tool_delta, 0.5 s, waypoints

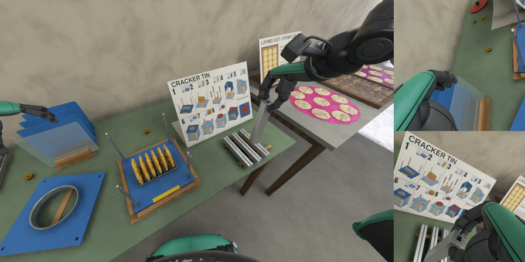R 200 237 318, -4 100 0, -17 -1 98, 19, tips 15 31 124, 24 64 125, 6 64 125, -10 43 56, -22 42 51. L -489 322 276, 0 100 0, -40 0 -92, 96, tips 15 18 120, 21 -111 121, 4 -112 122, -12 -113 118, -28 -110 98. Base. Head -7 42. Camera 545, 1 74 67, 100 -1 0

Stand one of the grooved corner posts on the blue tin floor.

R583484470503503423486t501519493i499490497m500490496r500500500l501499501 L500500500t500500500r500500500l500500500 B500500500 E500499
